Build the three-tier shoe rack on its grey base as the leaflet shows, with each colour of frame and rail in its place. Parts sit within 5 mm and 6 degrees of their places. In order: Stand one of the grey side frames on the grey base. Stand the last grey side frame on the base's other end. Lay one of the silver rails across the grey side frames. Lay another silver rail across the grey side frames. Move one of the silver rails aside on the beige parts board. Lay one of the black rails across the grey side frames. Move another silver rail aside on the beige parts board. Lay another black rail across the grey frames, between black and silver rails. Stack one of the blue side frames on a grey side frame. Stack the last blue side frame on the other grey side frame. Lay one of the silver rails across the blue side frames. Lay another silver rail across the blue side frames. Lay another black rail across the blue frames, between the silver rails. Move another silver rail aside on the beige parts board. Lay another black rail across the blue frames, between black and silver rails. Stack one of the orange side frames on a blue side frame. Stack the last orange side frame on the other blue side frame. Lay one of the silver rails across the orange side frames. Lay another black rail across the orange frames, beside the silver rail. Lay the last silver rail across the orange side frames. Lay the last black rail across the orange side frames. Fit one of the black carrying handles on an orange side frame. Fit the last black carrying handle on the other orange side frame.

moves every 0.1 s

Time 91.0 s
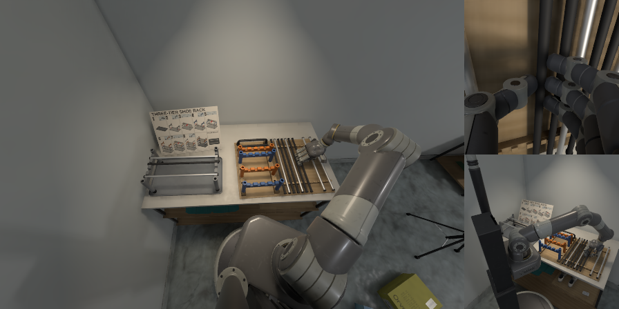C557 R612718383468595497406467492007t500483675i530514677m500514677r470514677e607590313 E524557

R498465499
R493458499
R481458497
R469461495
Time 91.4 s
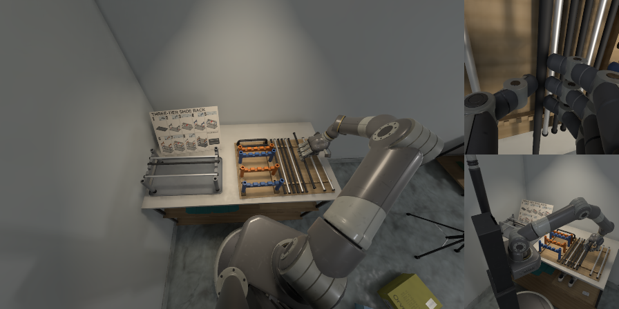C557 R608702382468595498406468492007t500483675i530514677m500514678r470513678e604576309 E524557

R460466493
R457471492
R455475491499501501500
R453478492499502501500
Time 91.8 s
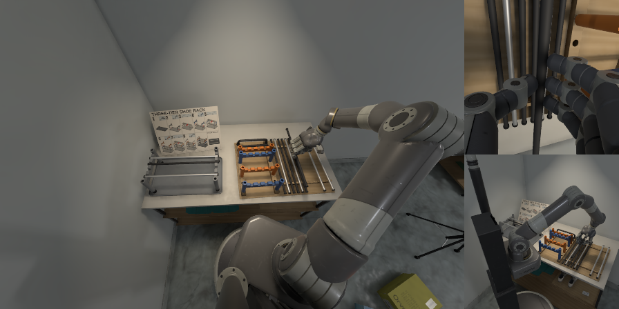C557 R590688378468595498406468493007t500483675i530514677m500514678r470513678e596561304 E524557

R451482491500503500500
R450485491500505499500e471474493
R449487490500507499500
R449490490499509499500
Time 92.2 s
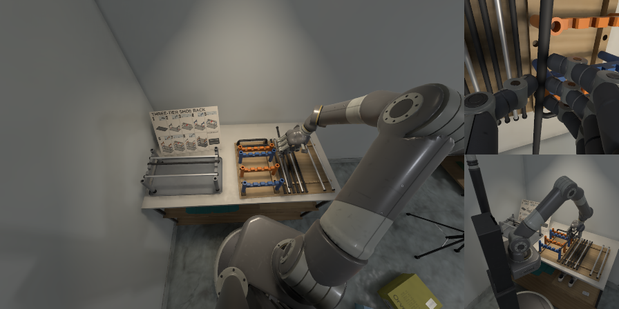C557 R567681374469595501405469500007t500483675i530514677m500514678r470513678e584549300 E524557

R449492490499511498500
R449493491500512498500
R448494490500513497500
R448496490499514497500
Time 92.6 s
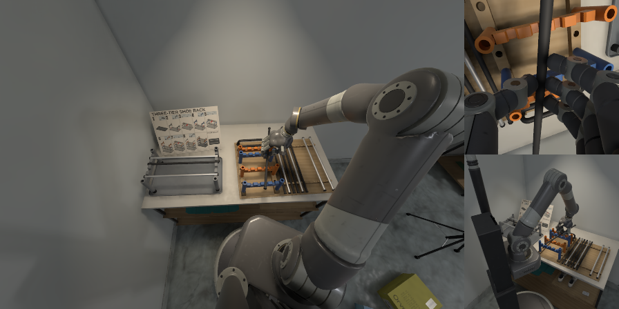C557 R545678370474596506405473518007t500483675i530514677m500514678r470513678e569541297 E524557

R448498490499516498500
R448498490499516497500
R449499490498516497500
R449500490498516497500
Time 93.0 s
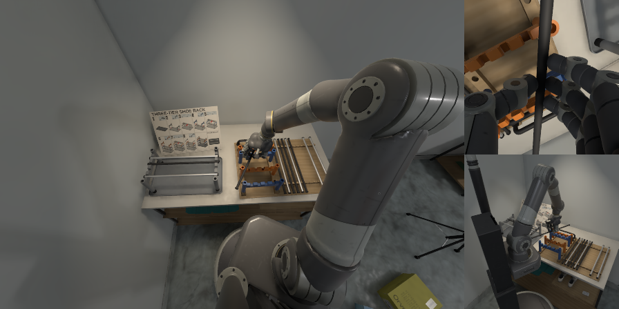C557 R522678366480598509412478541007t500483675i530514677m500514678r470513678e553537296 E524557

R450500491499516497500
R450500491499517497500e467499497
R450500490498517498500e473502500
R451500491498517498500e470503500
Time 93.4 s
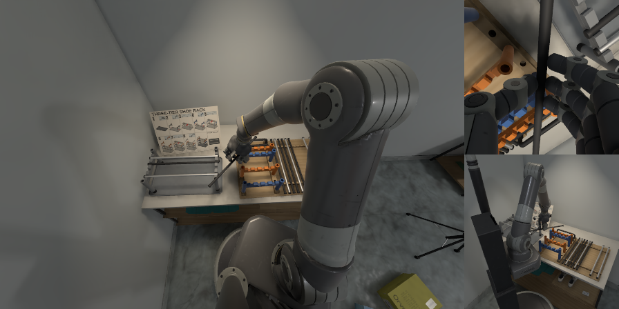C557 R500678362487598511424483563007t500483675i530514677m500514678r470513678e538536294 E524557

R450500491497517498500
R448500490497517498500
R447500491498517498500
R448500491498517498500
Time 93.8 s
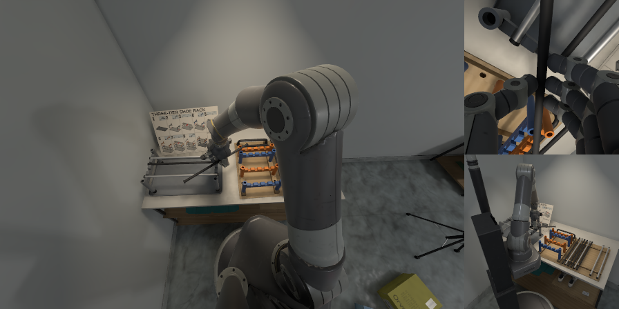C557 R478678357493599510443488581007t500483675i530514677m500514678r470513678e521539293 E524557

R448500491497517498500
R448501491497517498500
R448501491497517499500
R449500490497517500500
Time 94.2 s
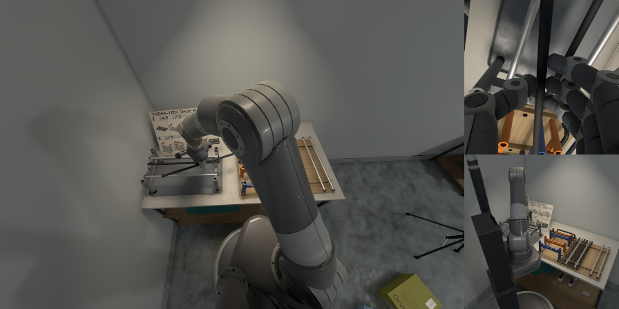C557 R455679353498600506466494594007t500483675i530514677m500514678r470513678e506545292 E524557

R450500491497517500500
R451500492497517500500
R458500493497514500500
R469500494498510500500
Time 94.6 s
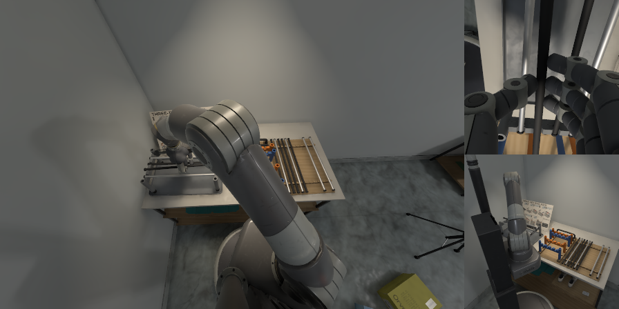C557 R434679349500600501490499599007t500483675i530514677m500514678r470513678e493554292 E524557

R483500496499506500500
hold
hold
R501499501
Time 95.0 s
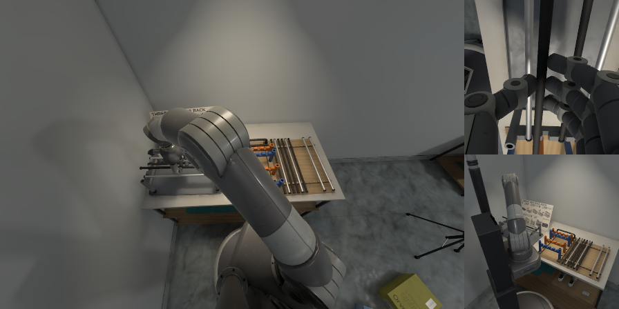C557 R429679348501600500496500600007t500483675i530515677m500514678r470513678e490556292 E524557

R500499500500500501500
R500507504
R501517511
R500523512
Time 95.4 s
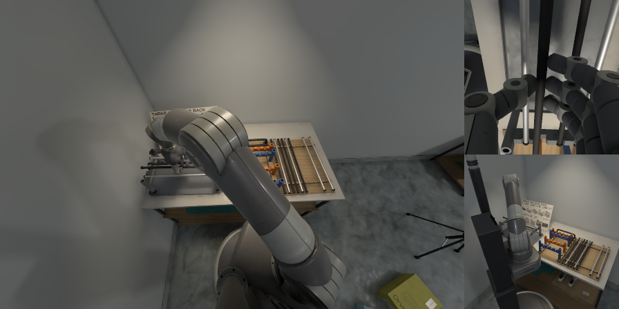C557 R429683351500600500496500600007t500483675i530515677m500514678r470513678e489558294 E524557

R499523509
R500521504
R500518502t500511496i500493498m500492497r500492497
R501512501
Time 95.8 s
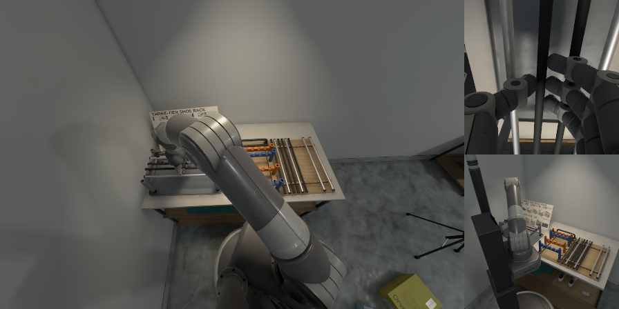C557 R429692353500600500496500600007t500483675i530514677m500514678r470514678e487565298 E524557

R501505500
hold
hold
R500500500t500511496i500495498m500493497r500493497
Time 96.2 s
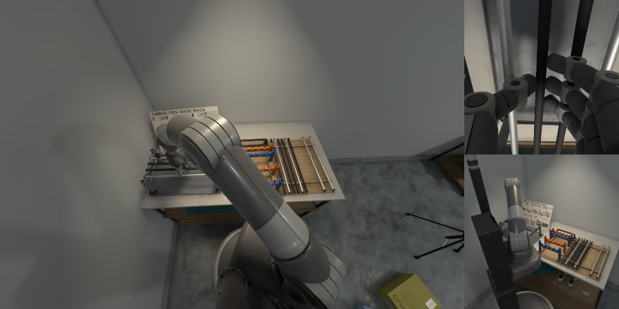C557 R429693353500600500495500600007t500483675i530514678m500514678r470513678e487565298 E524557

Rt500505498i500498499m500497499r500497499
Rt500499500i500501500m500501500r500501500
Rt500498500i500502500m500502500r500502500
Rt500497500i500503500m500503500r500503500
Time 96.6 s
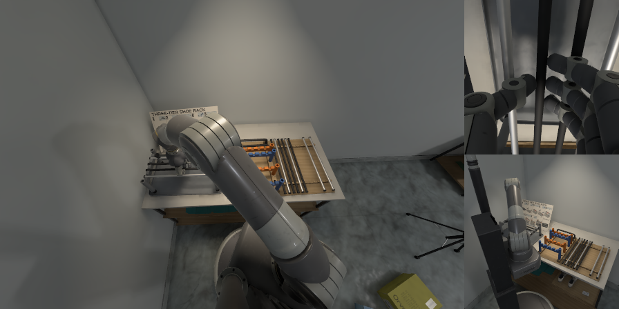C557 R429693353500600500496500600011t500481676i530515678m500515678r470515678e486565298 E524557

hold
Rr500502500
Rt500500499m500502500
Rt500501500i500502500r500502500
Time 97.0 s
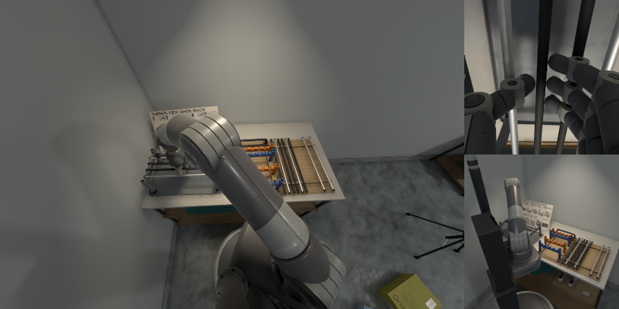C557 R429693353500600500496500600013t500480675i530517678m500516678r470516678e486565298 E524557

R500492500
R500481500
R504472499t500499500m500502500r500502500
R509468498t500498500i500502500m500503500r500503500
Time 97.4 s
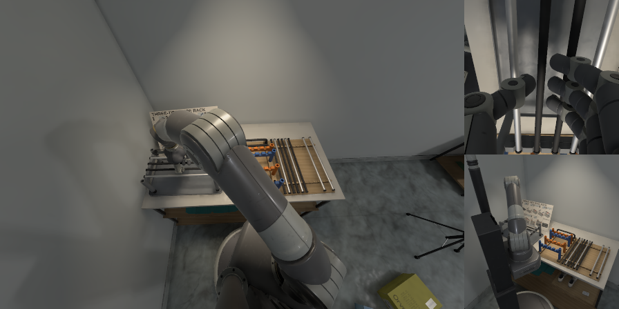C557 R430684353499600501496499600015t500480675i530518678m500518678r470518678e489561296 E524557

R522470496500500500500t500497500
R538477493i500502500
R548485490500500500500
R551491489
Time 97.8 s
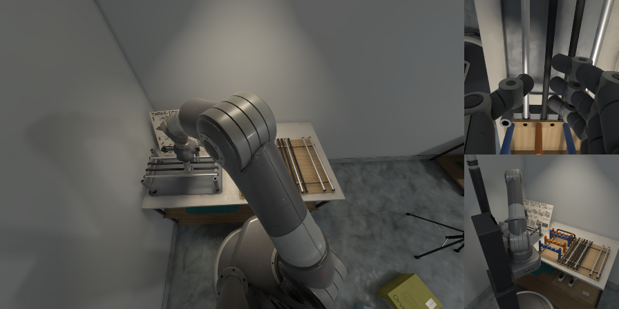C557 R447675350499600501496499600019t500478675i530520678m500520678r470521678e499548291 E524557

R552496489501499499500
R552499490
R552501490
R552503490500500499500
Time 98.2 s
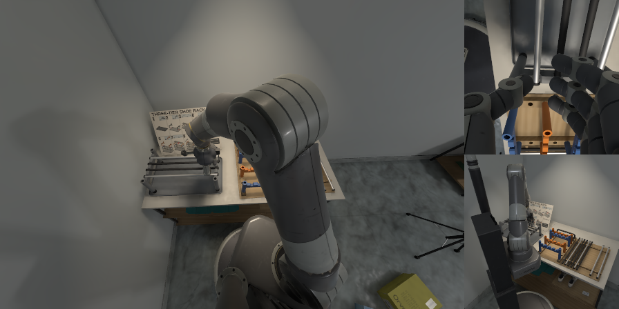C557 R467675346499600503495497600020t500477675i530520678m500520678r470521678e512539286 E524557

R552504490
R552504489500499499500
R552504489501499500500
R552504490
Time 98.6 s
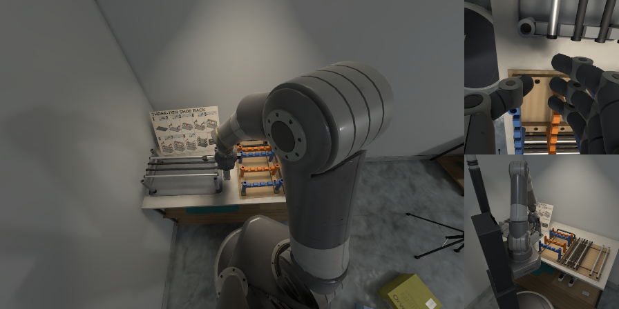C557 R493677341499600504493496600020t500477675i530520678m500520678r470521678e523533282 E524557

R552504490
R552504490500500499500
R552504490
R552504489501499499500
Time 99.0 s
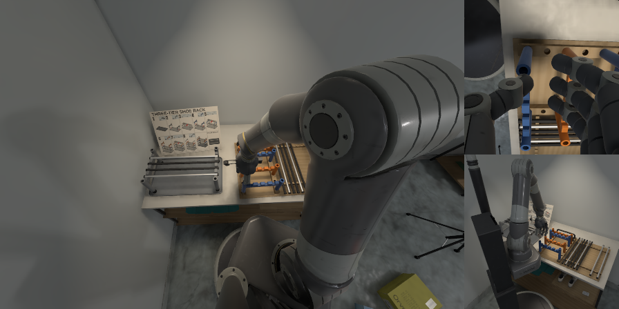C557 R516679336499600505493495600020t500477675i530520678m500520678r470521678e532529279 E524557

R551504490
R550504490
R542503492
R531503493501500499500
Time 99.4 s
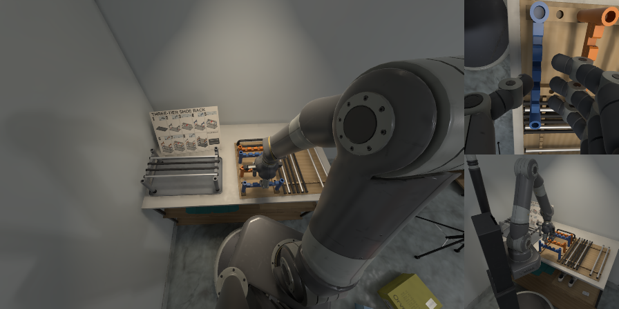C557 R536681333499600506492494600020t500477675i530520678m500520678r470521678e540528277 E524557

R518502496
hold
hold
R500510501
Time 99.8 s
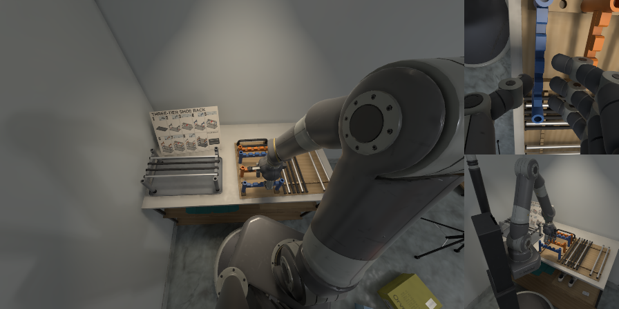C557 R539681332500600507492493599020t500477675i530520678m500520678r470521678e542527277 E524557

R500520500
R500525501e495512525
R500525501e496513526
R500523500e498512524
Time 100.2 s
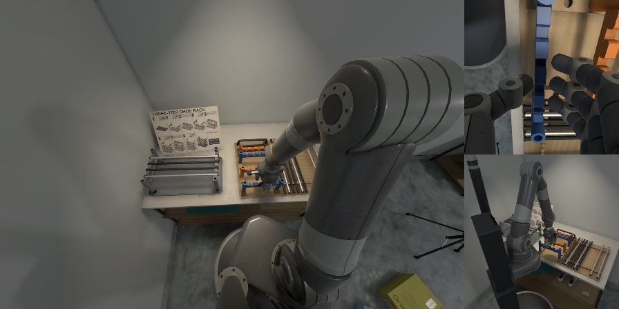C557 R539692332500600506492494600020t500477675i530520678m500520678r470521678e541532287 E524557

R500519500t500503500i500497500m500497500r500496500e500511519
R500512500t500504500i500496500m500496500e500507511
R500505500m500496500r500496500e500503505
Rt500504500i500496500m500496500r500495500e500500501
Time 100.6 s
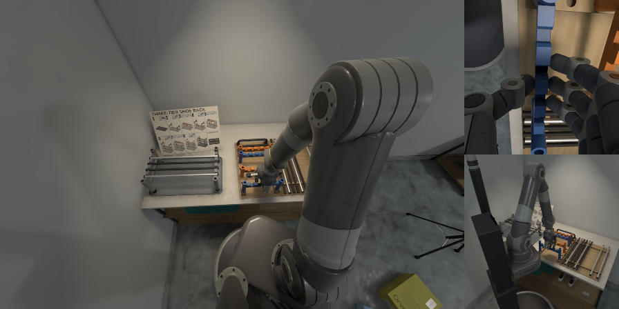C557 R539697332500600506492494600014t500480676i530517678m500517678r470517678e540535293 E524557

Rt500499500i500496500m500496500
Rt500502500i500499500m500499500r500499500
Rt500508497i500498499m500497499r500498499
R500499499t500514495i500496498m500496498r500496498
R500489500t500515494i500494497m500494497r500494497
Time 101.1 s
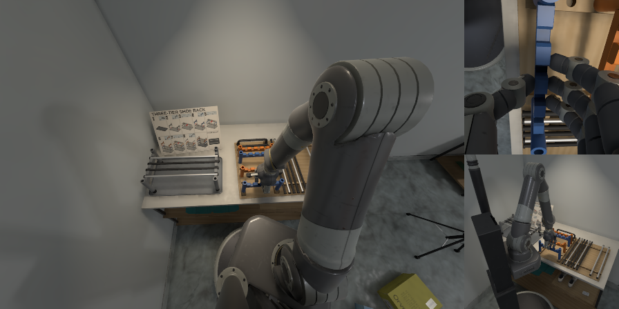C557 R539696332500600506492494600012t500481676i530516678m500516678r470516678e540535293 E524557

R500476500i500493497m500492497r500492497
R499466499500498501500
R496461499500495500500
R487459499499490500500i500493498
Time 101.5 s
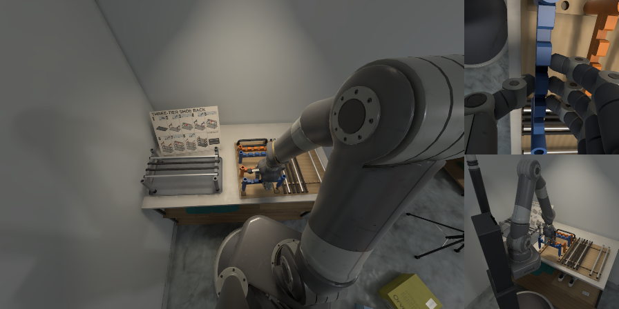C557 R538683332499600507489493599011t500482675i530516677m500516678r470516678e541528278 E524557

R478460499499484500500
R473467499499482500500
R470476499500481500500
R468482499500481500500
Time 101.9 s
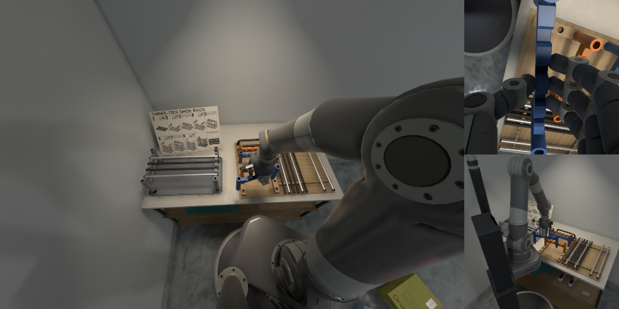C557 R527668332498600506464493593011t500482675i530516678m500516678r470516678e542524265 E524557

R467485499499481500500
R467488499499481500500
R468490499500481500500
R467490499500481500500
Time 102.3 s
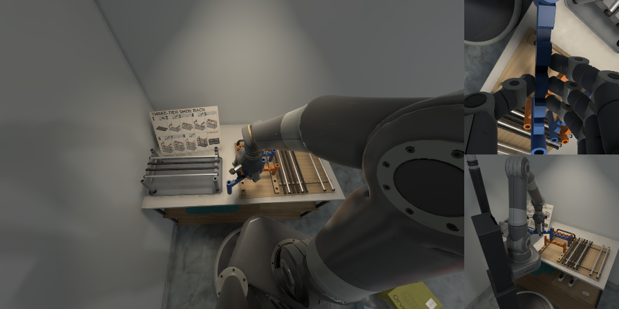C557 R513663331497600505438494579011t500482675i530516678m500516678r470516678e540523262 E524557

R467491498500482500500
R467492498500482501500
R467491498500481501500
R467491499500481500500
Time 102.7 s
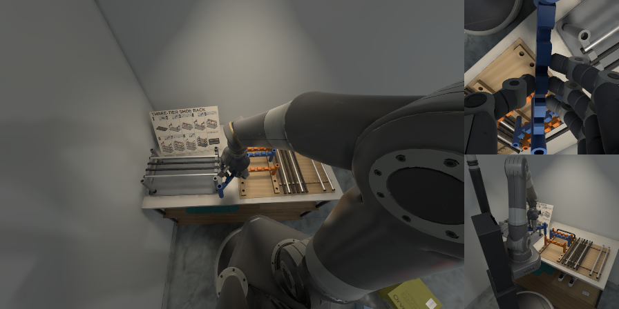C557 R498659330495600504419494558011t500482675i530516678m500516678r470516678e538524263 E524557

R467492499500481500500
R466492498500482501500
R467492498500482501500
R466492498500481500500
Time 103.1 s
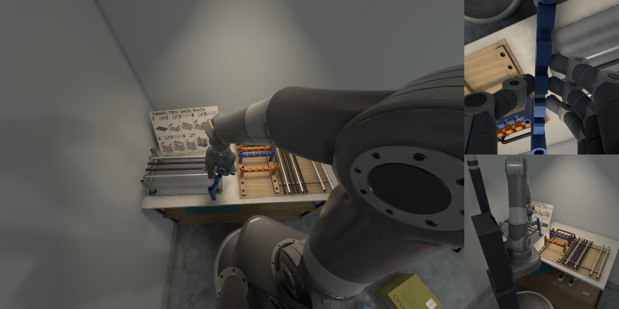C557 R485656329494600503407494536011t500482675i530516678m500516678r470516678e535525266 E524557

R465493499500481500500
R465494499500482500500e487505510
R466494498500483501500
R471494498500486501500
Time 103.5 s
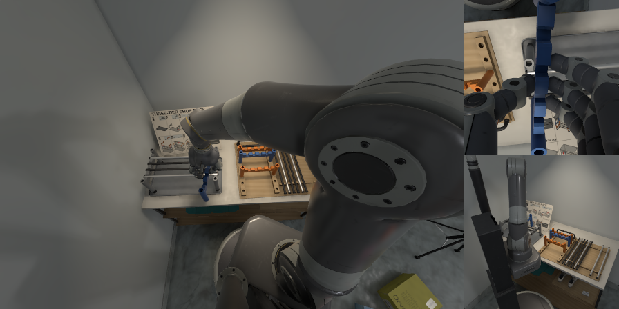C557 R470653329494600501400494508011t500482675i530516678m500516678r470516678e530527271 E524557

R480496499500490500500
R490498500
R496499500500499501500
R500499500
